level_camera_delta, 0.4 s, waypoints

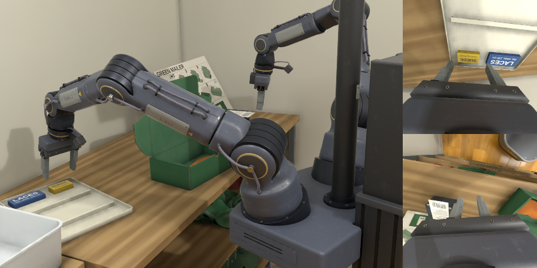R 195 427 1671, -9 99 9, -22 7 -97, 33. L -440 505 1296, -21 96 20, -70 0 -71, 77. Base. Camera 578, -1 30 95, 100 4 0

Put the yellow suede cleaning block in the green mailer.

R500500500 L493551514500500500500 B500500500
